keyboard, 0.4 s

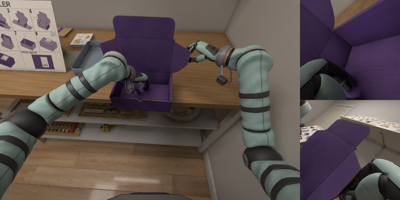R 137 293 424, -48 75 45, -55 -66 52, 0, tips 12 35 104, 18 42 105, 3 41 105. L -34 430 384, 0 100 0, -72 0 -70, 20, tips 13 -23 104, 18 -56 105, 4 -56 105. Base. Head 0 40. Camera 1285, 0 79 61, 100 0 0

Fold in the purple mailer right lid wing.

R> a16 f5 s37 L> z8 thumb 0 1 0 index 0 -1 0
